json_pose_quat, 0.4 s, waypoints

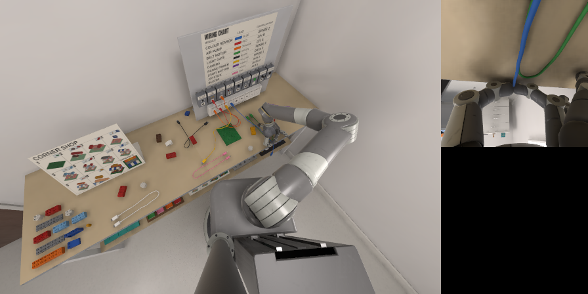R 497 -260 7, -32 -34 -88, 60 -79 9, 0, tips 0 -13 157, 30 120 161, 0 6 160, -30 108 169. Base. Head -4 62. Camera 4 152 924, 47 -3 -88, -7 -100 0
{"arm": {"position": [0.497, -0.260, 0.007], "rotation": [0.116, 0.923, 0.299, -0.212], "gripper": 0.000, "thumb": [0.000, -0.013, 0.157], "index": [0.030, 0.120, 0.161], "middle": [0.000, 0.006, 0.160], "ring": [-0.030, 0.108, 0.169]}, "base": [0.000, 0.000, 0.000], "head": [-0.070, 1.081]}

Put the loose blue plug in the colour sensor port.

{"arm": {"position": [0.499, -0.260, 0.026], "rotation": [0.115, 0.920, 0.308, -0.216], "thumb": [0.000, 0.004, 0.147], "index": [0.030, 0.108, 0.168], "middle": [0.000, -0.022, 0.140], "ring": [-0.030, 0.096, 0.175]}, "head": [-0.068, 1.081]}
